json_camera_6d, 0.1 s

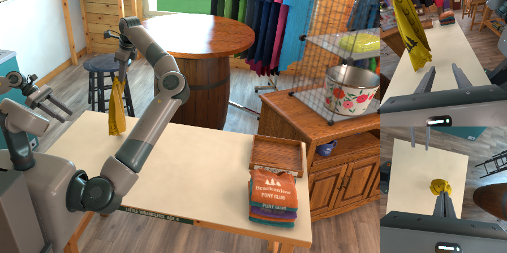R -300 -213 1525, -26 68 69, 25 -64 73, 2. L -551 -46 1553, 78 60 17, -23 53 -82, 55. Base. Camera 1045, 2 -83 -55
{"right": {"position": [-0.300, -0.213, 1.525], "rotation": [-0.933, -0.360, 0.002, 0.248, -0.640, 0.728], "gripper": 0.002}, "left": {"position": [-0.551, -0.046, 1.553], "rotation": [0.581, -0.601, -0.549, -0.226, 0.529, -0.818], "gripper": 0.055}, "base": [0.000, 0.000, 0.000]}

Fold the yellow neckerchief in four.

{"right": {"position": [-0.288, -0.238, 1.477], "rotation": [-0.920, -0.387, -0.056, 0.235, -0.661, 0.713], "gripper": 0.003}, "left": {"position": [-0.551, -0.046, 1.552], "rotation": [0.581, -0.601, -0.549, -0.226, 0.529, -0.818], "gripper": 0.055}, "base": [0.000, 0.000, 0.000]}
